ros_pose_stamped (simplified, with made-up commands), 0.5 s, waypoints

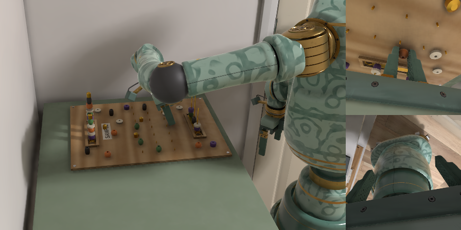R 228 -60 715, 0 0 -100, 0 -100 0, 110. L 442 232 869, -23 -25 -94, 73 -68 0, 17. Base. Camera -252 1215 1583, 49 -71 -50, -81 -59 3
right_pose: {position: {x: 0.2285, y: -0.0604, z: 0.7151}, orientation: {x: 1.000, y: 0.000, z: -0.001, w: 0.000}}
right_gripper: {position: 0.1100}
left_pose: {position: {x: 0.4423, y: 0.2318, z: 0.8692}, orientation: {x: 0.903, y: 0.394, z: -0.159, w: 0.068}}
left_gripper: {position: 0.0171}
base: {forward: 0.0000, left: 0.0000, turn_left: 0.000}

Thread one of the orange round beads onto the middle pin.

right_pose: {position: {x: 0.2283, y: -0.0605, z: 0.7152}, orientation: {x: 1.000, y: 0.000, z: 0.000, w: 0.000}}
left_pose: {position: {x: 0.4191, y: 0.2104, z: 0.9603}, orientation: {x: 0.903, y: 0.393, z: -0.159, w: 0.068}}
left_gripper: {position: 0.0000}
